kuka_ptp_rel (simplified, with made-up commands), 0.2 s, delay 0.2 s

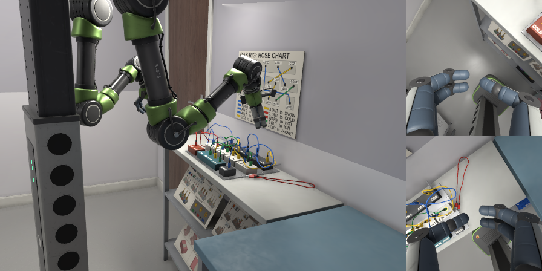R joints 3 7 122 23 -90 127, 555 -227 1088, 25 -19 -95, -62 -78 -1, 16, tips 0 -18 130, 12 16 130, -12 16 131. L joints 26 -14 140 27 -110 100, 359 339 1058, 11 33 -94, 48 -84 -24, 16, tips 0 17 130, 12 -16 131, -12 -16 130. Torso joints 743. Base. Camera -278 -1038 1334, 56 79 -24, 82 -57 3

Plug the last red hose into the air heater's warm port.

R: PTP_REL {A1 -0.05, A2 0.00, A3 0.02, A4 -0.04, A5 0.00, A6 0.03}
L: PTP_REL {A1 0.07, A2 0.01, A3 -0.02, A4 0.04, A5 -0.01, A6 -0.05}
SET_base({forward 0.1, left -3.9, turn_left -0.01})
